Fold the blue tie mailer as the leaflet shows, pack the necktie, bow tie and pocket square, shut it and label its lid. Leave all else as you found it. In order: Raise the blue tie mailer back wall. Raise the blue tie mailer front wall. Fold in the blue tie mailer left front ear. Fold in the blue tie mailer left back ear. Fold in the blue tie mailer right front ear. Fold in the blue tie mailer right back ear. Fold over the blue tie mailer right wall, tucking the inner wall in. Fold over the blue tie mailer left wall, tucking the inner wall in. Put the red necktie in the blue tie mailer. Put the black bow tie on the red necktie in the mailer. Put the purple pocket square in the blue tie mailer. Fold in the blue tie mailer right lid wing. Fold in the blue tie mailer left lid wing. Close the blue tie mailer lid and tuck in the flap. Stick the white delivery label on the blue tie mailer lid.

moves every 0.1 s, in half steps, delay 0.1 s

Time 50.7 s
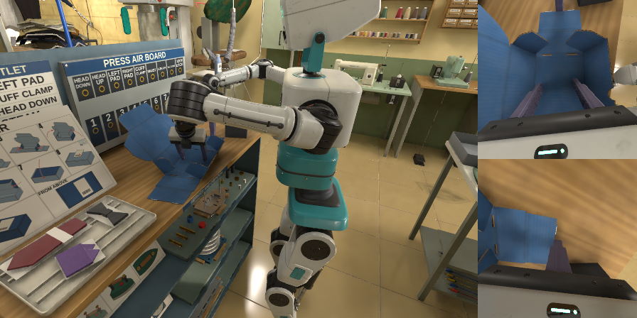C530 R469631538501600503521497598000e531556576 L455630478503588548600500493079e472541379

R493450481
R493442477
R491438467
R490438460e481468484
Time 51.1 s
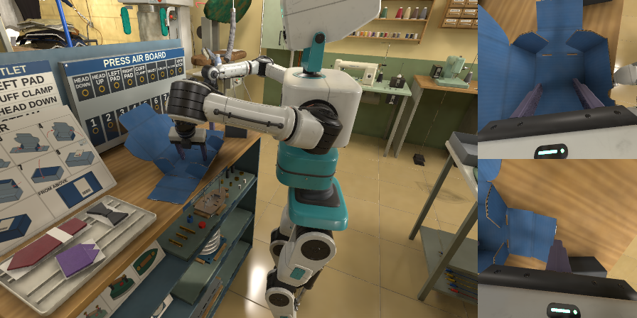C530 R468618534501600503521497598000e528551574 L455630478503588548600500493079e472541379

R488442455496500500500
R489454462493500501500
R499492506489500504500
R508530553485500504500 L501514498
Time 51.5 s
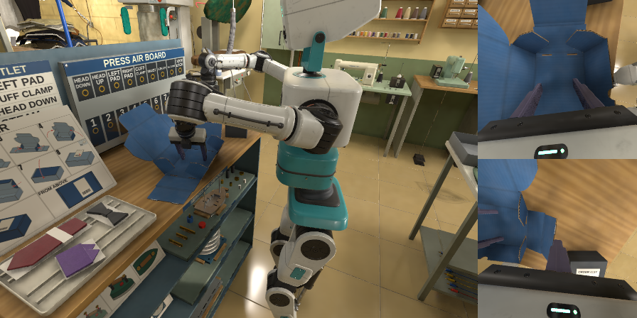C530 R467608526501600500521500598000e525547572 L455630478503588548600500493079e472541379

R512560563480500504500 L501494498
R509574551480500504500 L500466496
R506582529482500505500 L495426487497504501500
R505580513485500504500 L493406468493508501505
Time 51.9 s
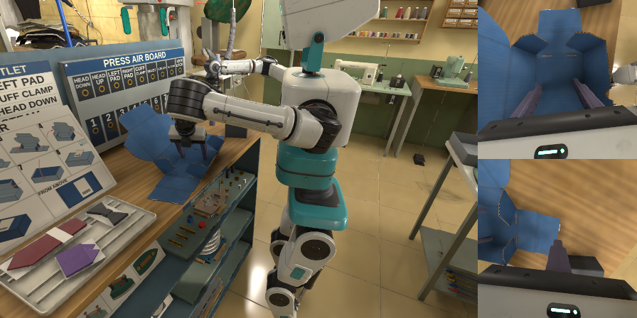C530 R468619538498599487520513597000e537555579 L455627478504588548600500493080e473540378

R502552505492500503500 L488414446493508501500
L482432425493508501528e523474447
L479458408493510501500e524486440
L478482401494510499515e521504437
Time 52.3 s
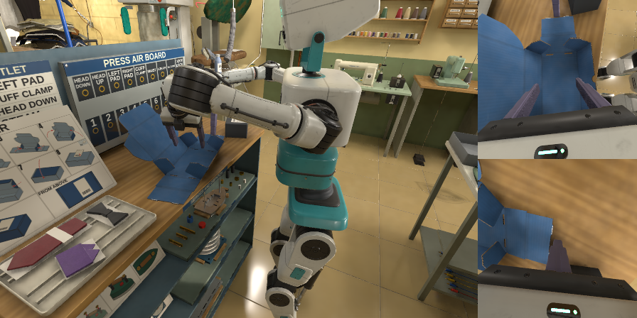C530 R469630539496598480520521596000e541560581 L452608463505590542599501486108e479532366

L477510398492510498500e518518440
R500502500 L479532408493508501500e514520451
L488534446496504500500
L497526483
